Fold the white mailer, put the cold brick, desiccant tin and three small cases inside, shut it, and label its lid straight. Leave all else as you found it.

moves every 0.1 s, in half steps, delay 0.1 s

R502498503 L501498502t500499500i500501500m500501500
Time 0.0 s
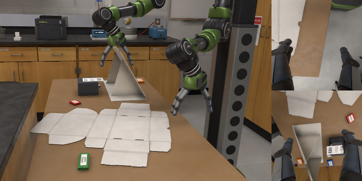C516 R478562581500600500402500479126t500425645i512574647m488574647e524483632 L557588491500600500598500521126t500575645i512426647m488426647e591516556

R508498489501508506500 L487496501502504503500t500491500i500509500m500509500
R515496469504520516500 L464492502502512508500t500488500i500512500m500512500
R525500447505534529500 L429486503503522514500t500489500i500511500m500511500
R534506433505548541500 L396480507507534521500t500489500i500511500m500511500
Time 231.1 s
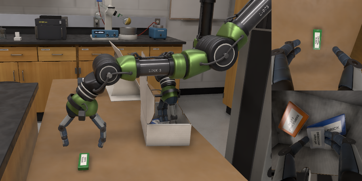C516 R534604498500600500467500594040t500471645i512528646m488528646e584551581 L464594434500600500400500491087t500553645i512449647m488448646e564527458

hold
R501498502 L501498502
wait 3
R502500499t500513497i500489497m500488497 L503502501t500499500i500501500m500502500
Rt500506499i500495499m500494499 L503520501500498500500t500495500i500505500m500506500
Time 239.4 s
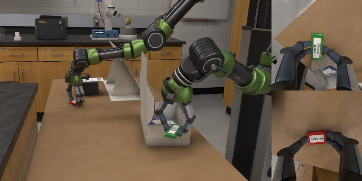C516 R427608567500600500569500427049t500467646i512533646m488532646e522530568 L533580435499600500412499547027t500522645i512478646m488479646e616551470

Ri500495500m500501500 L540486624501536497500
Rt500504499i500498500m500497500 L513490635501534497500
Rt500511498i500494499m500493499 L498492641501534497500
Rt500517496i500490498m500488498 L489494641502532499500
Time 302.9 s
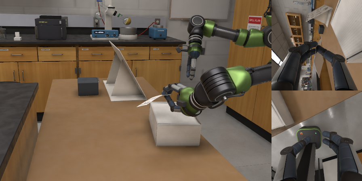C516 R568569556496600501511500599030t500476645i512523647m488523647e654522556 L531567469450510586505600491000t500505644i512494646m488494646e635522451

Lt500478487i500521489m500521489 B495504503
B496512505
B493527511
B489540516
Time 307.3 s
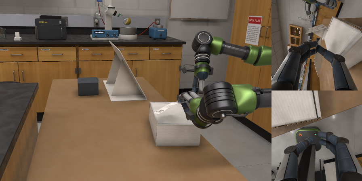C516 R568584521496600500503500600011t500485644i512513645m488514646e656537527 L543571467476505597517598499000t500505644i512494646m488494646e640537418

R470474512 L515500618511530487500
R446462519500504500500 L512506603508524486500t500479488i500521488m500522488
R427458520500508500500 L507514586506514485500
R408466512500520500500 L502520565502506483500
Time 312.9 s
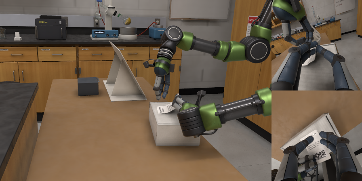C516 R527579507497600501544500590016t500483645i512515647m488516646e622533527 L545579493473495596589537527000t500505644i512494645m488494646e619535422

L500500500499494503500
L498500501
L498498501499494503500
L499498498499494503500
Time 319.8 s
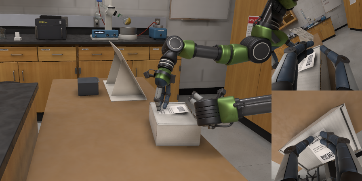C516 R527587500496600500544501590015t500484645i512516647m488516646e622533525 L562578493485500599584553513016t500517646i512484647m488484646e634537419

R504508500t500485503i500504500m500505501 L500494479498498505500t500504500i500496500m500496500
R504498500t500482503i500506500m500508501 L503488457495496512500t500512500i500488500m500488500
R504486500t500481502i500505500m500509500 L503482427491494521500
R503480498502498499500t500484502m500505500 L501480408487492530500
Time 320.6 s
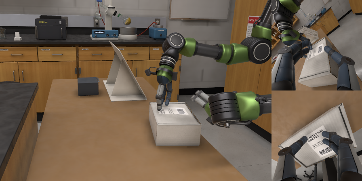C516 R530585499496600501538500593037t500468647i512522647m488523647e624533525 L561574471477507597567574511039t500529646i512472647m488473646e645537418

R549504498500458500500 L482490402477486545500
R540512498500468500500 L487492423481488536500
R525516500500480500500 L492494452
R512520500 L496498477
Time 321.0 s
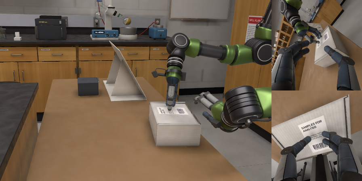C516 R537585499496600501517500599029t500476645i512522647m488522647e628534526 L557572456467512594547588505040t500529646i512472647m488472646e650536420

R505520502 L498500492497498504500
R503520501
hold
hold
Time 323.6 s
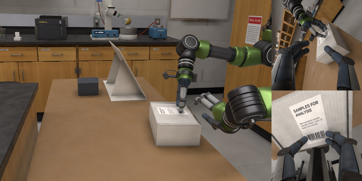C516 R547585500496600500514500599052t500465646i512533647m488533647e638536527 L557572454466513593544590504040t500529646i512472647m488472646e651536421

R508444539500496504500i500498500m500497500
R509452570500494509500
R512460596501492511500
R512464612501490513500
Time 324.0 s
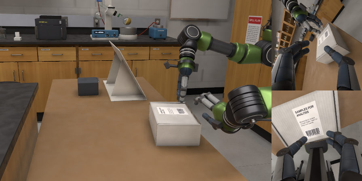C516 R548576505494600500513500599051t500465646i512534647m488533647e639536527 L557572454466513593544590504040t500529646i512472647m488472646e651536421

R513464618502488515500
R516464619502488515500
R515466613503490514500
R512472596504492511500
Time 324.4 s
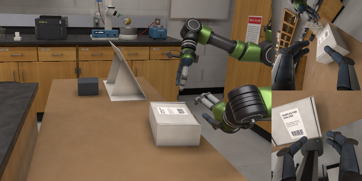C516 R550570524485599500507501600051t500465646i512533647m488533647e642536529 L557572454466513593544590504040t500529646i512472647m488472646e651536421

R509478573503494510500
R506486543
R503492521
hold
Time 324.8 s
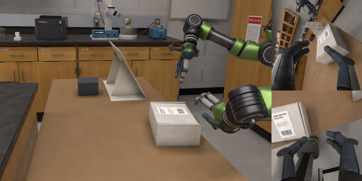C516 R551566537479598500503500600051t500465646i512533647m488533647e642536530 L557572454466513593544590504040t500529646i512472647m488472646e651536421

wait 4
R503500501
hold
hold
L512486484t500505500i500495500m500494500
L522470465
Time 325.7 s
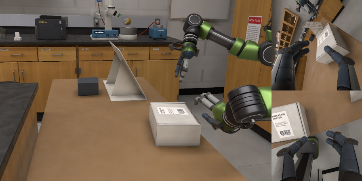C516 R551566538479598501502500600051t500465646i512533647m488533647e642536530 L557572454466513593544590504040t500529646i512472647m488472646e651536421

L533452445m500495500
L541442434
L540444436
L534452447
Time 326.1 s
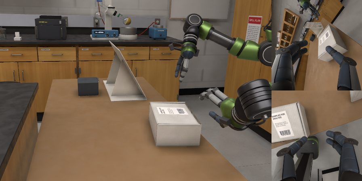C516 R551566538479598501502500600051t500465646i512533647m488533647e642536530 L561566447466513593544590504049t500534646i512468647m488467646e653536423

L522468465
hold
hold
hold
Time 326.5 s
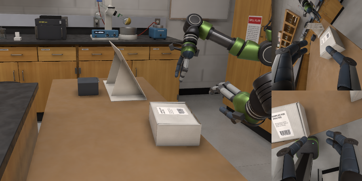C516 R551566538479598501502500600051t500465646i512533647m488533647e642536530 L565560440466513593544590504049t500534646i512467647m488467646e654535425

hold
hold
hold
hold
L504498500
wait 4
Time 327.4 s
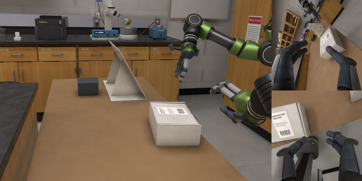C516 R551566538479598501502500600051t500465646i512533647m488533647e642536530 L565560440466513593544590504049t500534646i512467647m488467646e654535425

hold
hold
hold
hold
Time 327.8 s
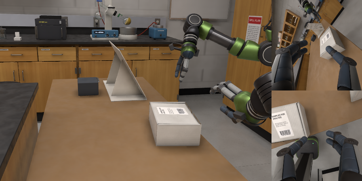C516 R551566538479598501502500600051t500465646i512533647m488533647e642536530 L566560440466513593544590504049t500534646i512467647m488467646e654535425

hold
hold
hold
hold
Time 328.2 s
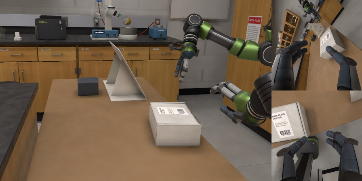C516 R551566538479598501502500600051t500465646i512533647m488533647e642536530 L566560440466513593544590504049t500534646i512467647m488467646e654535425

done
